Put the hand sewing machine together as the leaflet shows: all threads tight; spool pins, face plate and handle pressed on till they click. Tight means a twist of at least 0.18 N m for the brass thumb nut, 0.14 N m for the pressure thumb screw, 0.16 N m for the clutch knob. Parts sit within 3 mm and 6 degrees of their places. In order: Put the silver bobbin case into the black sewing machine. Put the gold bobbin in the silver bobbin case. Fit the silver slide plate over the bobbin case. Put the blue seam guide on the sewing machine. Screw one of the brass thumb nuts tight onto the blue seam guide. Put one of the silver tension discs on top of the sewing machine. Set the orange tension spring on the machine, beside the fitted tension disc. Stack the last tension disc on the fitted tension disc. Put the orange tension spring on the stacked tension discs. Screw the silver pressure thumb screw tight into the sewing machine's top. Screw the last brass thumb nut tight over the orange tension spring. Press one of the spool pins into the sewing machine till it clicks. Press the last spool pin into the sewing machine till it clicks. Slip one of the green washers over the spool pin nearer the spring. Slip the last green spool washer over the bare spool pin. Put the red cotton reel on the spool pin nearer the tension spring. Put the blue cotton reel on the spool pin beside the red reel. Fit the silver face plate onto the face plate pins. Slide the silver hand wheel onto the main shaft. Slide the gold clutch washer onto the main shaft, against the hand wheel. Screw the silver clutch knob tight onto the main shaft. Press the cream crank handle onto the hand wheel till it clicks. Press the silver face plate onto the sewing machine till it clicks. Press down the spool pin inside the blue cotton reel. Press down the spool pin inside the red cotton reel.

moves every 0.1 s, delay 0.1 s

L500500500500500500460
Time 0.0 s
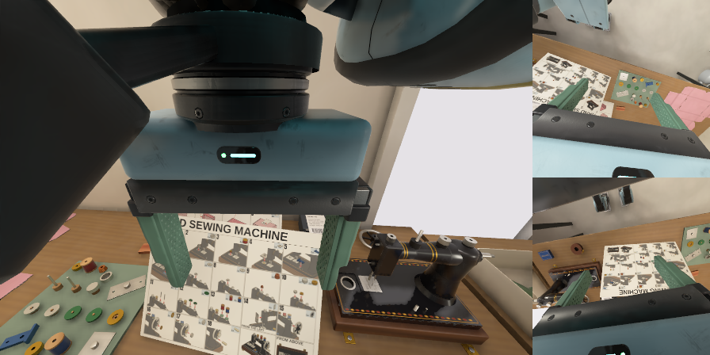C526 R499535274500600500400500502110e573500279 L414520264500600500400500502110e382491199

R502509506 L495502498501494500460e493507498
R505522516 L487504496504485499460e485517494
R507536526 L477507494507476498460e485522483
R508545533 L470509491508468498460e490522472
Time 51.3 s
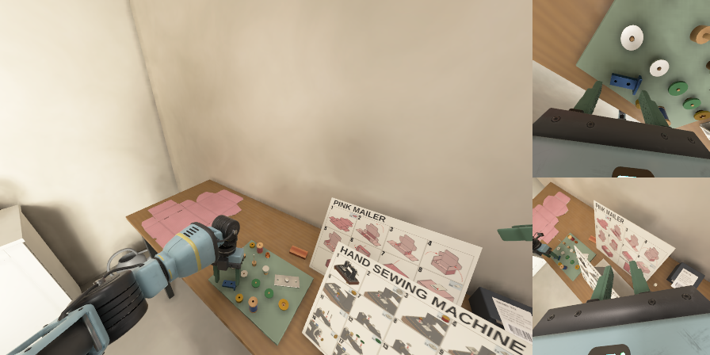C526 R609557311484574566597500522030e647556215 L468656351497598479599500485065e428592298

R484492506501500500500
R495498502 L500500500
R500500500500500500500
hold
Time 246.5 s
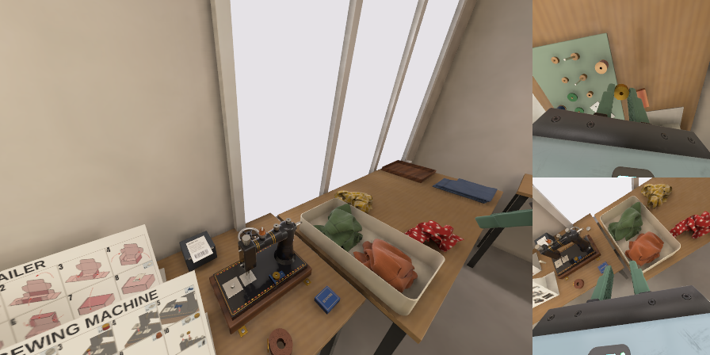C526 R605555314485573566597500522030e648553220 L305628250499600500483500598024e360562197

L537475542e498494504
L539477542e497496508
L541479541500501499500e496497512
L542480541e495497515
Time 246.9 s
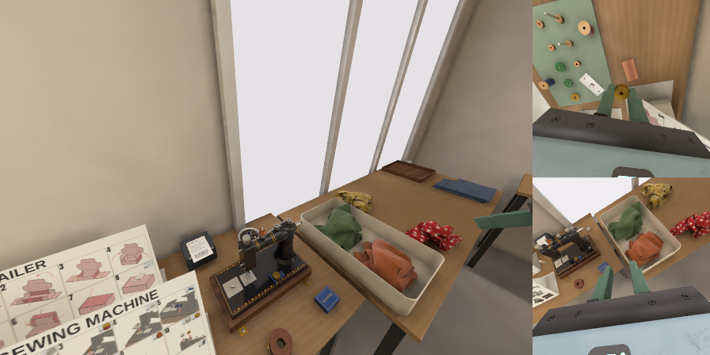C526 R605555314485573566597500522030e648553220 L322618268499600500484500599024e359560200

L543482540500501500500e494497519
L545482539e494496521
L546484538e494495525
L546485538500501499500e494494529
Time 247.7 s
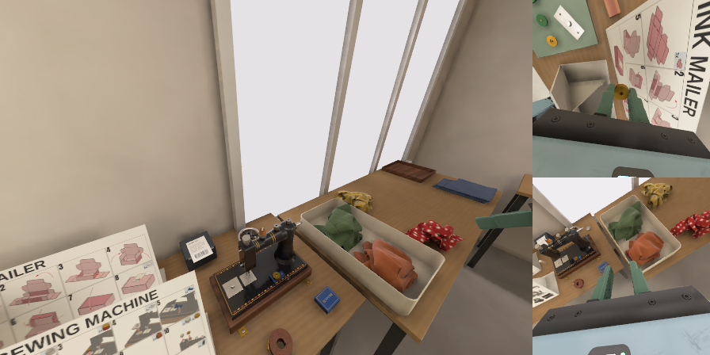C526 R605555314485573566597500522030e648553220 L364604301499600500485500599024e355554225

L550489535
L550490533500501500500
L551490533500501500500
L551490532e512487547
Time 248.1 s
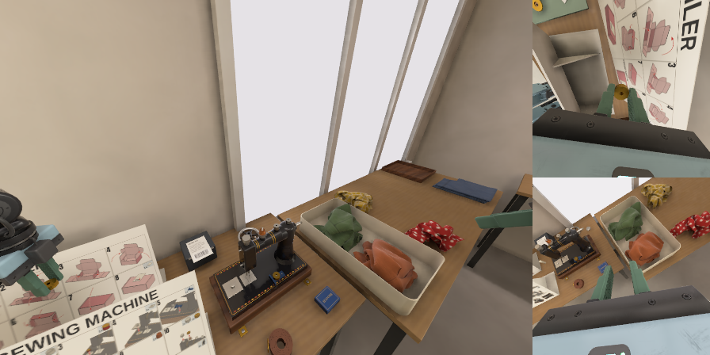C526 R605555314485573566597500522030e648553220 L383599314499600500487500599024e356551240

L552491531500501500500e516486547
L553491531e519487546
L553493530500501499500e523489546
L553494529e527490546
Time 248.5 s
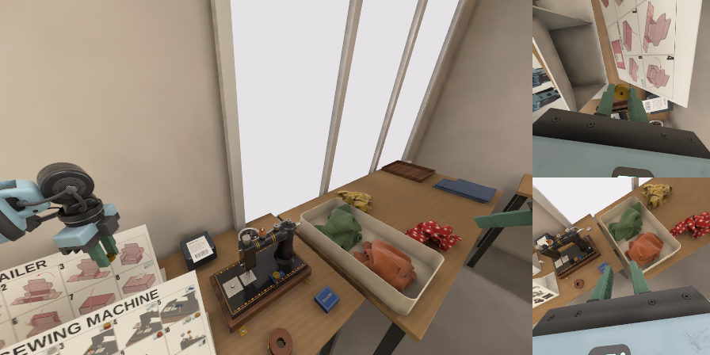C526 R605556314485573566598500522030e648553220 L407596328499600499488500599024e363546261

L554493528501501500500
L555494527
L556495526500501500500
L556496524500502500500
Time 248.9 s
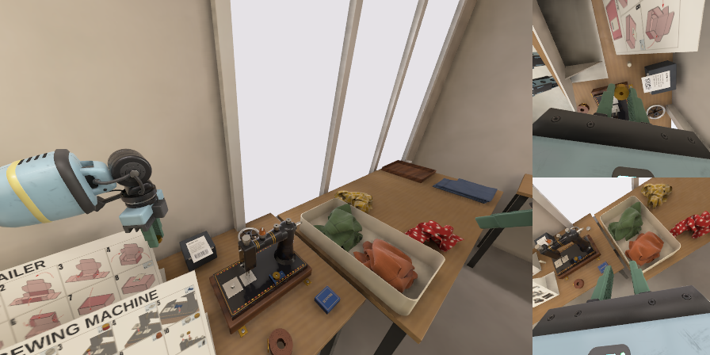C526 R605555314485573566597500522030e648553220 L434593341499600499489500599024e382541286

L557497523
L557498522
L557500521501501499500e549496527
L558501519
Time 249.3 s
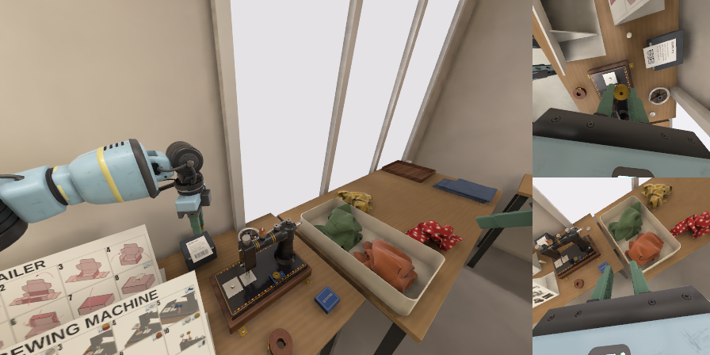C526 R605555314485573566598500522030e648553220 L457592350499600500491500600024e397540297

L558502517500501500500
L559505515500502500500
L559506513
L554509510501501500500
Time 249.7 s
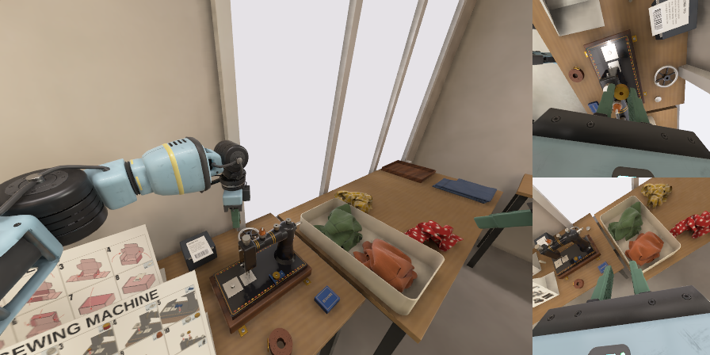C526 R605556314485573566598500522030e648553220 L486594358499600500493500600024e428541307

L541512506
L525513502
L512509501
L503504500500501500500
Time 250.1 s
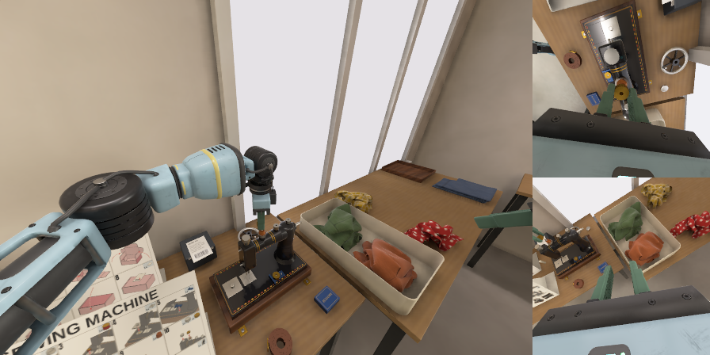C526 R605555314485573566597500522030e647553220 L499599359499600500494500600024e441544308

hold
L500500500
hold
hold
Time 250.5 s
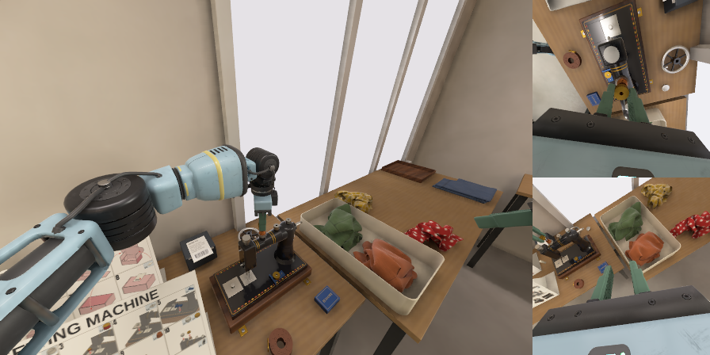C526 R605555314485573566597500522030e648553220 L499599359499600500495500600024e442544308

L500501501
L501502502
L501504501
L501505500500500500504
L500505500
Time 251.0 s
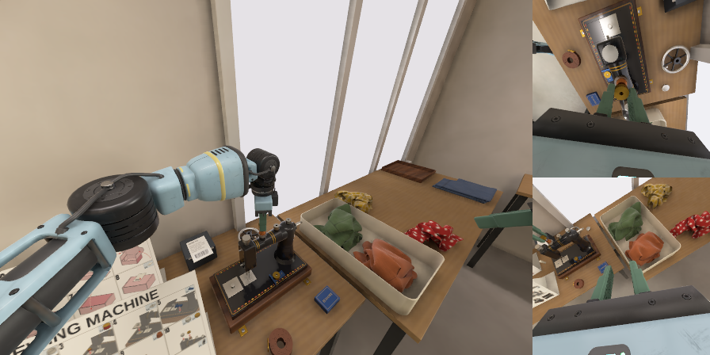C526 R605555314485573566597500522030e648553220 L500600359498600500495500600023e442545308

L500505501500503500500
L500504500500521499500
L500502500500541500500
L500502500500550500500
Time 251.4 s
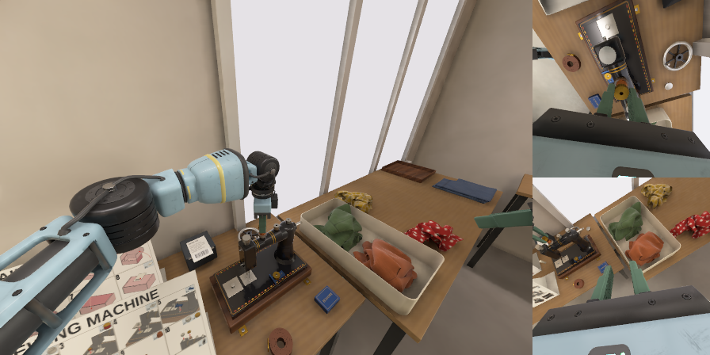C526 R605555314485573566597500522030e648553220 L500602360499600500516500599023e442546309

L500502500500552500500
L500502501500551500500
L500502501500551500500
L500502501500552500500
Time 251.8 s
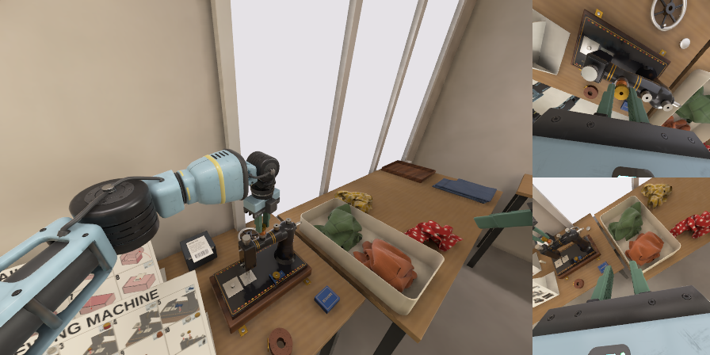C526 R605555314485573566597500522030e648553220 L500602360499600500581501559023e442547309

L500502501500552500500
L500502501500551500500
L500502501500551500500
L500502501500552500500
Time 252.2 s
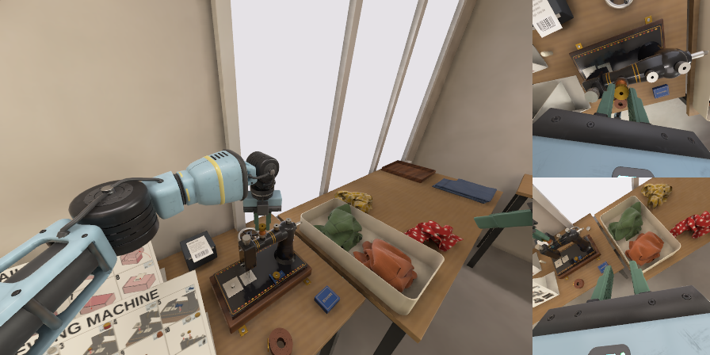C526 R605555314485573566597500522030e648553220 L499602359499600501599501485023e441547309

L500502501500552500500
L500502501500551500500
L500501501500551500500
L500501501500552500500
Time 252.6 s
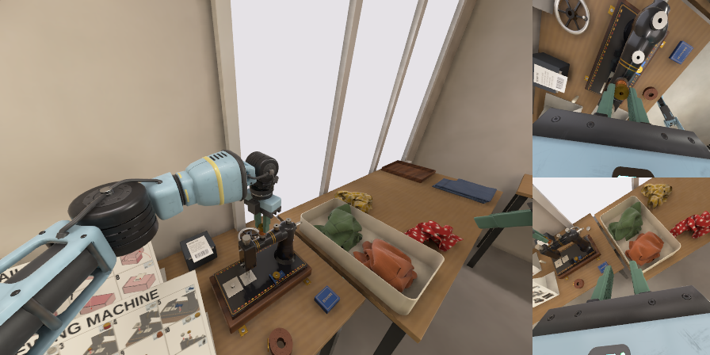C526 R605555314485573566597500522030e648553220 L499602359499600501567501426023e441548309

L501501501500552500500
L501501501500551500500
L501501501500551500500
L501501501500552500500
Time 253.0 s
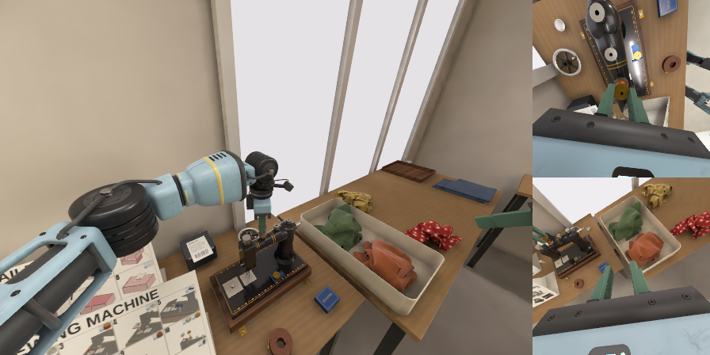C526 R605555314485573566597500522030e648553220 L499602360500600501496501400023e441548309

L501501501500552500500
L501501501500552500500
L501501501500552500500
L501501501500552500500
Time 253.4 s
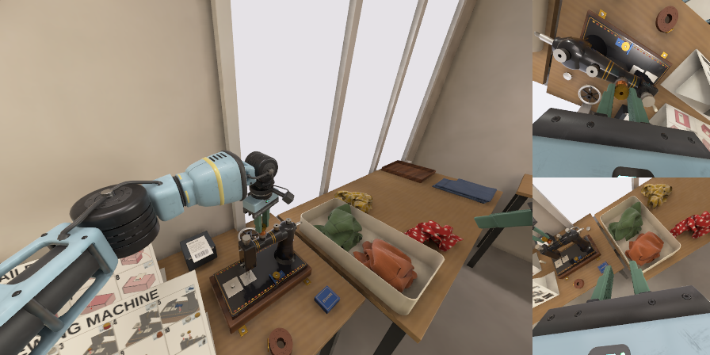C526 R605555314485573566597500522030e648553220 L499602360500600500420500439023e441549309

L501501500500551500500
L501501500500551500500
L501501500500552500500
L501501500500551500500
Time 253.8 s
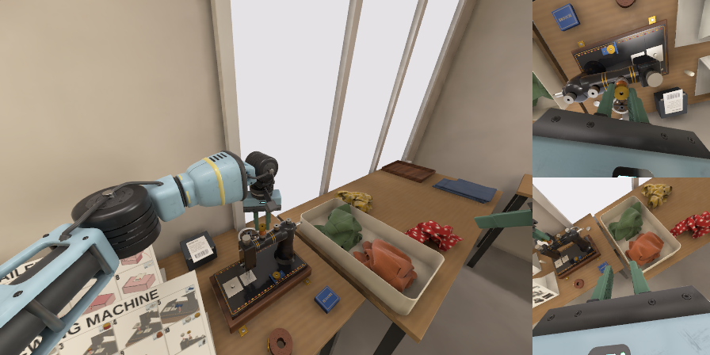C526 R605555314485573566597500522030e648553220 L499602360500600500401500513023e442549309

L501501500500547500510
L500501500500530500508
hold
hold
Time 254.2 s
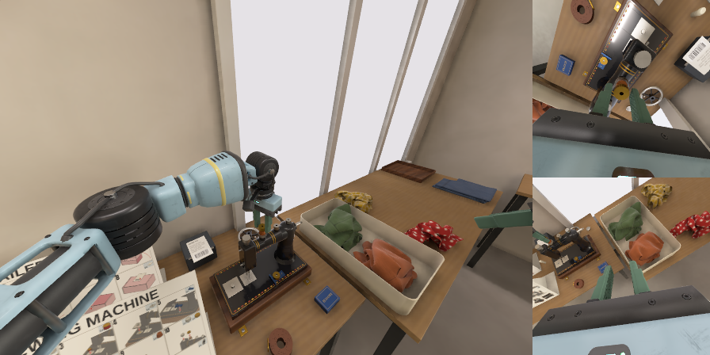C526 R605555314485573566597500522030e648553220 L500602360499600500422500563031e442549309

L500500500500496500500
L500500500500477500500
L500500500500457500500
L500500500500448500500
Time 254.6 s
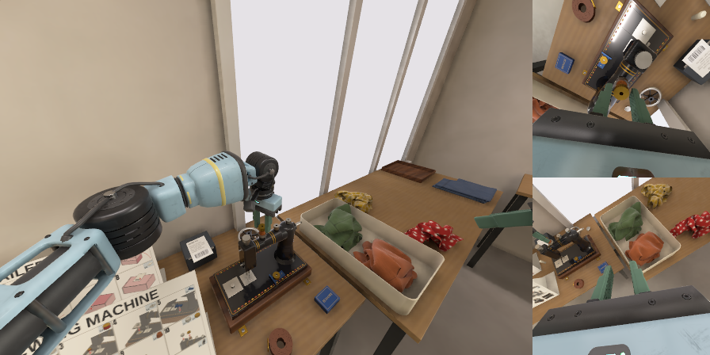C526 R605555314485573566597500522030e648553220 L500602360499600500410500543031e442549309

L500500500500447500500
L499500500500446500500
L499500500500446500500
L500500500500446500500
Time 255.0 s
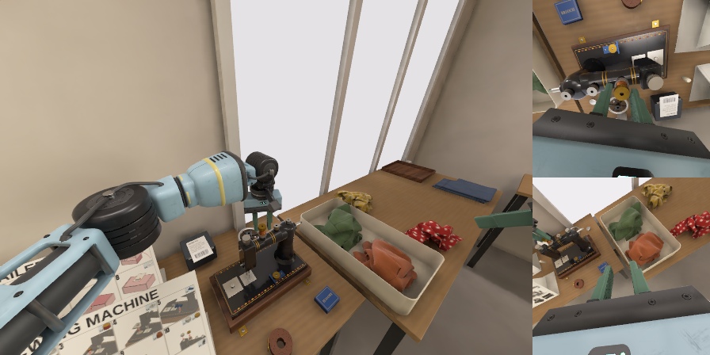C526 R605555314485573566597500522030e648553220 L499602360500600500407500464031e441549309

L500500500500446500500e499495500
L500500500500446500500
L499500500500446500500
L499500500500446500500
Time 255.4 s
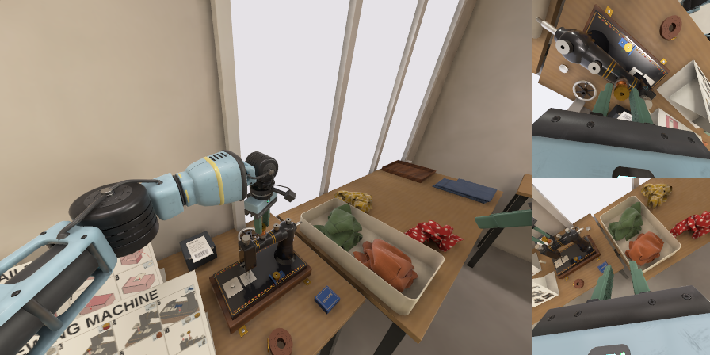C526 R605555314485573566597500522030e648553220 L499602359500600500454500411031e441548309

L500500500500446500500
L500500500500447500500
L500500500500447500500
L500500500500446500500
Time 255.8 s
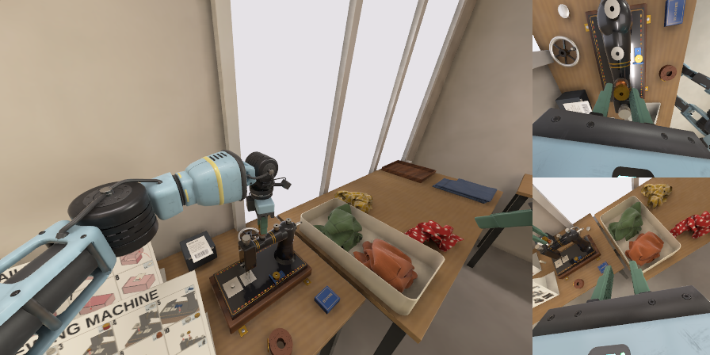C526 R605555314485573566597500522030e648553220 L499602359499600500543501410031e441547309

L500500500500445500500
L500500500500446500500
L501500500500446500500
L501500500500446500500
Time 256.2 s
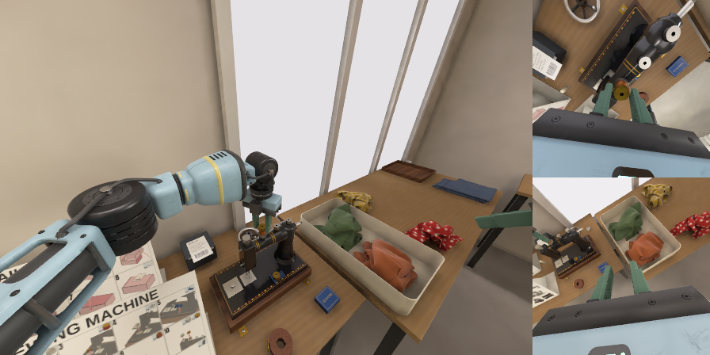C526 R605555314485573566597500522030e648553220 L499602359499600501595501470031e441547309

L500500500500446500500
L500500500500446500500
L500500500500446500500
L501500500500446500500
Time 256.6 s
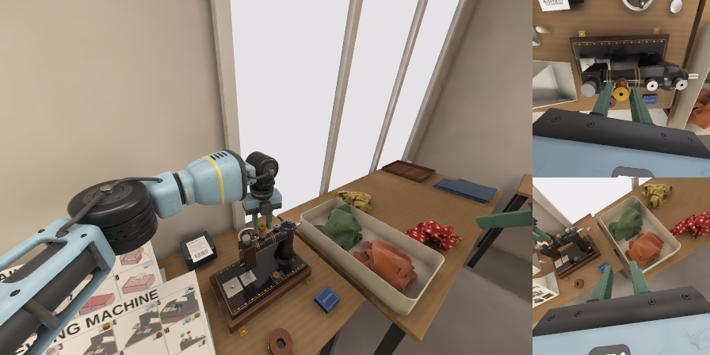C526 R605555314485573566597500522030e648553220 L499602359499600501587501550031e441546309

L501500500500446500500
L500500500500446500500
L500500500500447500500
L500500500500446500500
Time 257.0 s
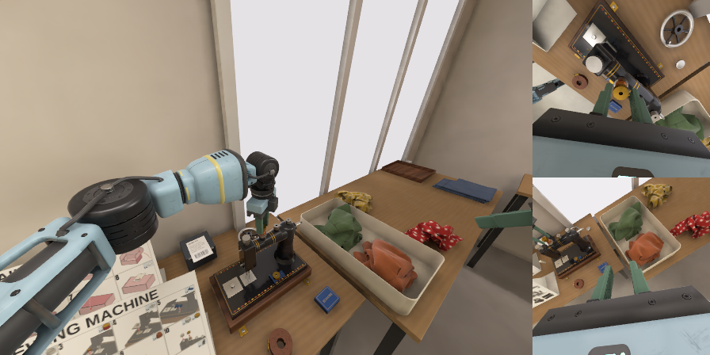C526 R605555314485573566597500522030e648553220 L500602359499600501522500598031e441546308

L500500500500450500488
L500500500500469500500
L500500500500489500500
hold
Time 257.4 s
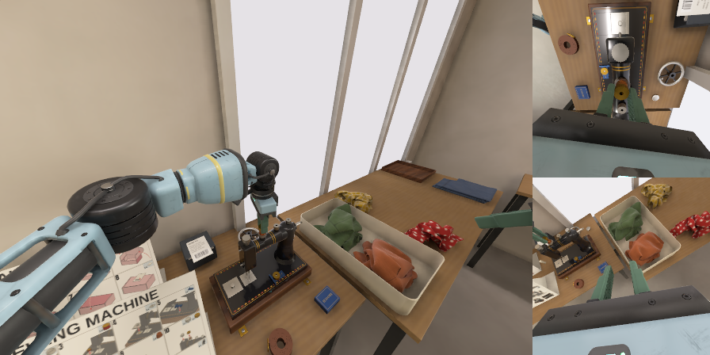C526 R605555314485573566597500522030e648553220 L500602359499600500466499594023e442545308

L500500500500500500495
hold
hold
L500500500500523500500
L500500500500546500500
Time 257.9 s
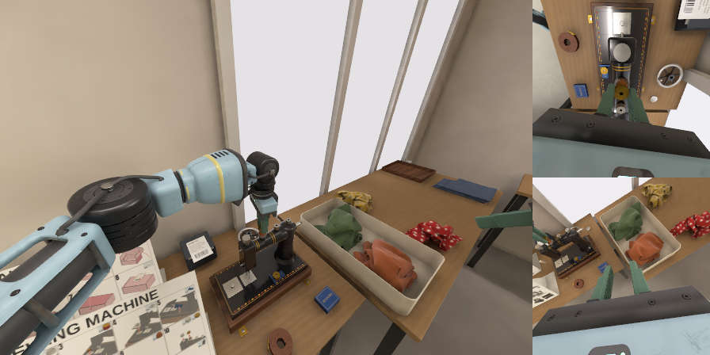C526 R605555314485573566597500522030e648553220 L500602359499600500478499598023e442546308

L500500500500553500500
L500500500500553500500
L500500500500554500500
L500500500500555500500
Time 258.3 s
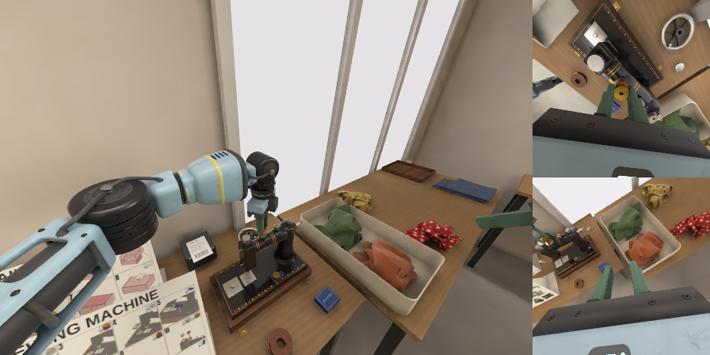C526 R605555314485573566597500522030e648553220 L500602359499600501556500583023e441546309

L500500500500554500500
L500500500500554500500
L500500500500553500500
L500500500500554500500
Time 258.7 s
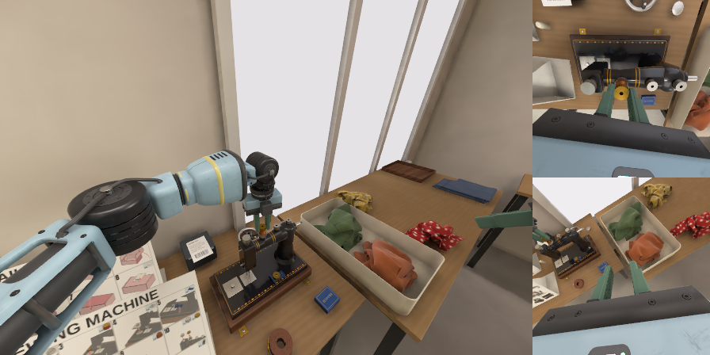C526 R605555314485573566597500522030e648553220 L499602359499600501597501525023e441547309

L500500500500554500500
L500500500500554500500
L500500500500554500500
L500500500500554500500
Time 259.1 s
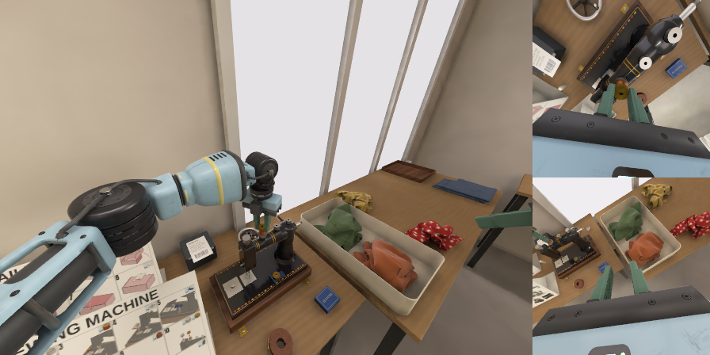C526 R605555314485573566597500522030e648553220 L499602359499600500579501438023e441548309

L500500500500554500500
L500500500500554500500
L500500500500555500500
L500500500500554500500
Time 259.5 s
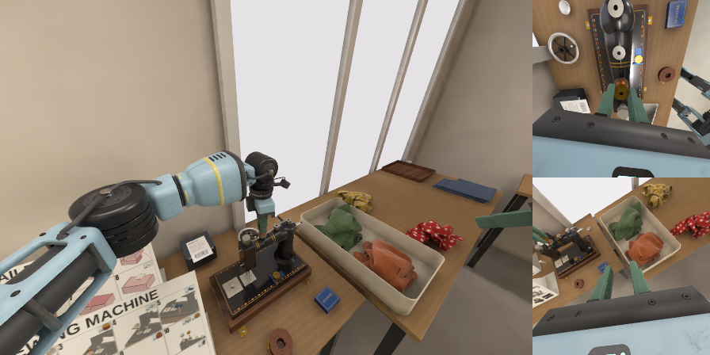C526 R605555314485573566597500522030e648553220 L499602359499600500507500400023e441548309

L500500500500554500500
L500500500500554500500
L500500500500554500500
L500500500500554500500
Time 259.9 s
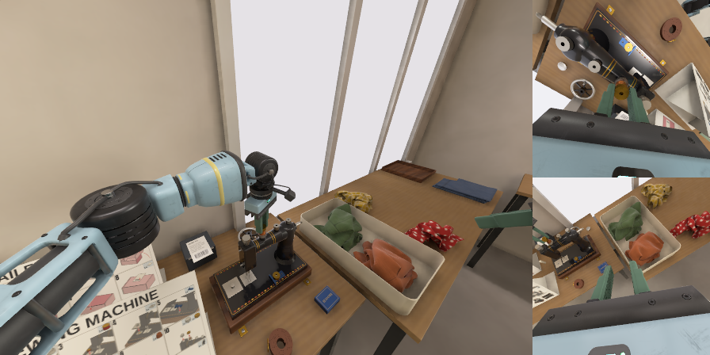C526 R605555314485573566597500522030e648553220 L499602359499600500432499427023e441549309

L500500500500553500500
L500500500500553500500
L500500500500554500500
L500500500500555500500
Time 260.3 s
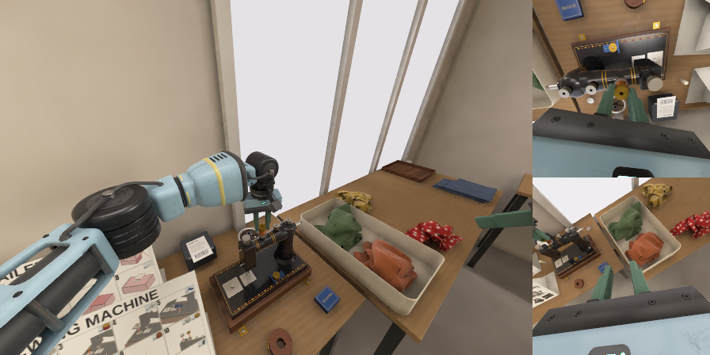C526 R605555314485573566597500522030e648553220 L499602360499600500400499500023e441549309

L500500500500555500500
L500500500500550500510
L500500500500531500508
hold
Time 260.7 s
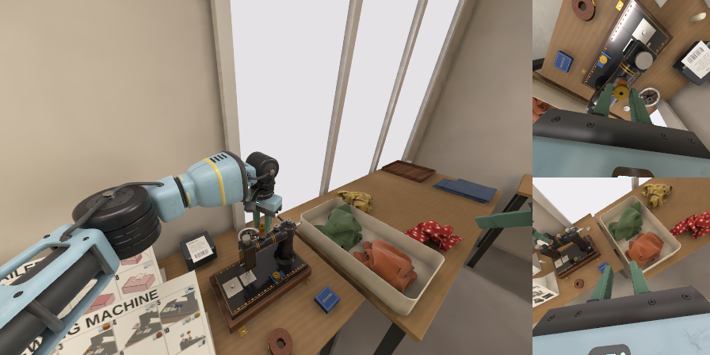C526 R605555314485573566597500522030e648553220 L499602360499600500422499563031e441549309

hold
L500500500500496500500
L499500500500477500500
L499500500500457500500
